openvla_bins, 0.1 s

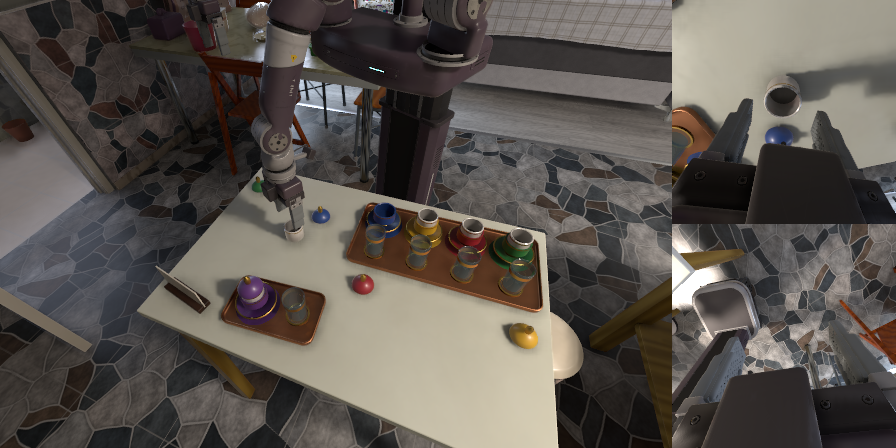R -371 -551 964, 4 67 74, -69 -52 50, 94. L -114 -25 764, 4 67 74, -62 -57 55, 66. Base. Camera 1433, -4 -67 -74

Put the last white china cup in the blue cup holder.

128 128 128 128 128 128 255 129 133 135 128 128 128 180 128 128 128
